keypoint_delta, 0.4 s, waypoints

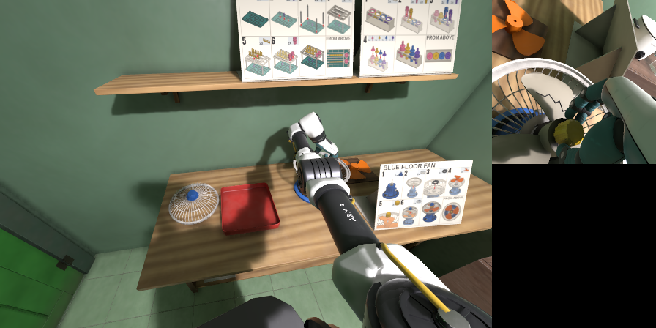R 368 491 619, 0 100 0, 99 0 -15, 32, tips 15 23 124, 24 70 125, 7 70 125, -10 40 66, -21 39 59. Base. Camera 704, 0 63 77, 100 0 0

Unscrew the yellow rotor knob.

R500500499521501498480501504t501518495i500490498m500491497r500500499l500500500
